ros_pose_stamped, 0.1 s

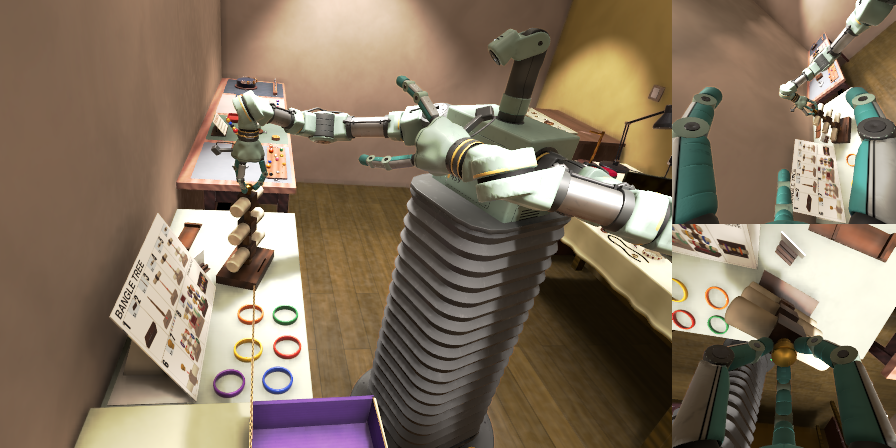R 540 -439 312, 0 0 -100, -64 -77 0, 29, tips 0 -23 146, 19 11 146, -20 11 147. L 445 119 668, 1 -100 -7, -92 2 -40, 142, tips 0 82 147, 71 -41 147, -71 -41 147. Base. Camera 913 712 890, -45 -74 -49, -88 46 11
right_pose: {position: {x: 0.5402, y: -0.4391, z: 0.3123}, orientation: {x: 0.941, y: -0.340, z: 0.001, w: 0.001}}
right_gripper: {position: 0.0287}
right_thumb: {thumb_x: 0.0000, thumb_y: -0.0228, thumb_z: 0.1463}
right_index: {index_x: 0.0190, index_y: 0.0108, index_z: 0.1465}
right_middle: {middle_x: -0.0196, middle_y: 0.0108, middle_z: 0.1468}
left_pose: {position: {x: 0.4454, y: 0.1195, z: 0.6685}, orientation: {x: 0.405, y: -0.609, z: 0.573, w: 0.371}}
left_gripper: {position: 0.1421}
left_thumb: {thumb_x: 0.0000, thumb_y: 0.0820, thumb_z: 0.1466}
left_index: {index_x: 0.0711, index_y: -0.0411, index_z: 0.1465}
left_middle: {middle_x: -0.0711, middle_y: -0.0410, middle_z: 0.1465}
base: {forward: 0.0000, left: 0.0000, turn_left: 0.000}

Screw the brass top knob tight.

right_pose: {position: {x: 0.5404, y: -0.4390, z: 0.3119}, orientation: {x: 0.942, y: -0.334, z: 0.000, w: 0.001}}
right_gripper: {position: 0.0246}
right_thumb: {thumb_x: 0.0000, thumb_y: -0.0196, thumb_z: 0.1473}
right_index: {index_x: 0.0196, index_y: 0.0106, index_z: 0.1467}
right_middle: {middle_x: -0.0186, middle_y: 0.0108, middle_z: 0.1468}
left_pose: {position: {x: 0.4452, y: 0.1194, z: 0.6685}, orientation: {x: 0.405, y: -0.609, z: 0.572, w: 0.370}}
base: {forward: -0.0001, left: 0.0002, turn_left: 0.000}
